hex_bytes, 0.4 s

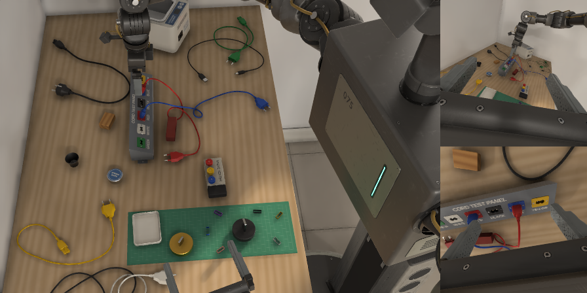R -234 1149 1060, -8 100 -2, -9 1 100, 110. L -32 896 385, -35 7 93, 94 -2 35, 110. Camera 1263, 0 82 58, 100 0 0

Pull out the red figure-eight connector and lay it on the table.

7D483A7FC7EF7CD81D000800800800800800800000
